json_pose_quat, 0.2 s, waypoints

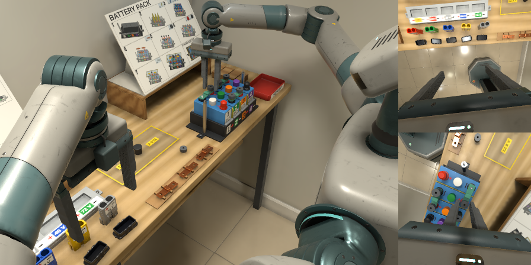R 634 -414 133, 0 0 -100, 98 20 0, 31. L 451 287 292, 0 0 -100, 0 -100 0, 128. Base. Camera 81 565 803, 41 -67 -62, -85 -53 0
{"right": {"position": [0.634, -0.414, 0.133], "rotation": [0.003, -0.634, -0.773, 0.000], "gripper": 0.031}, "left": {"position": [0.451, 0.287, 0.292], "rotation": [0.000, 1.000, 0.000, -0.001], "gripper": 0.128}, "base": [0.000, 0.000, 0.000]}

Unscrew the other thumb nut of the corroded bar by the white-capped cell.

{"right": {"rotation": [0.003, -0.697, -0.717, 0.000], "gripper": 0.000}}
